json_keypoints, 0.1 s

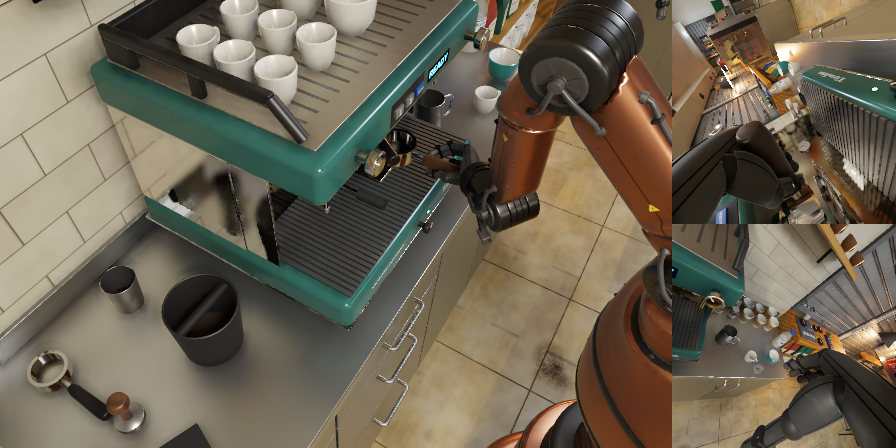R 475 35 559, 0 0 -100, 100 0 0, 81, tips 13 -10 103, 18 89 104, 3 90 105, -11 90 102. L 427 370 303, 64 63 -44, -71 71 0, 8, tips 14 -28 104, 17 -44 104, 4 -54 105, -11 -49 102. Camera -256 685 1020, 63 -12 -77, -21 -98 -2
{"right": {"points": [475.2, 35.5, 679.1, 424.9, 35.4, 559.1, 525.5, 35.5, 559.2], "thumb": [12.5, -10.3, 103.3], "index": [17.8, 89.0, 104.3], "middle": [3.3, 89.6, 105.3], "ring": [-10.6, 89.9, 102.2]}, "left": {"points": [350.4, 294.4, 355.7, 416.6, 380.4, 302.5, 436.6, 360.4, 302.6], "thumb": [13.7, -28.2, 103.6], "index": [16.9, -44.2, 104.3], "middle": [3.9, -53.9, 104.9], "ring": [-10.8, -48.8, 101.7]}}

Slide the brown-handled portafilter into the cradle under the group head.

{"right": {"points": [475.0, 35.0, 679.2, 424.7, 35.0, 559.2, 525.3, 35.1, 559.2]}, "left": {"points": [353.5, 298.4, 351.7, 423.0, 381.5, 299.2, 437.3, 367.2, 299.3], "thumb": [8.5, -50.3, 93.6], "index": [16.8, -36.0, 100.6], "middle": [4.2, -44.5, 101.3], "ring": [-9.8, -43.9, 99.5]}}
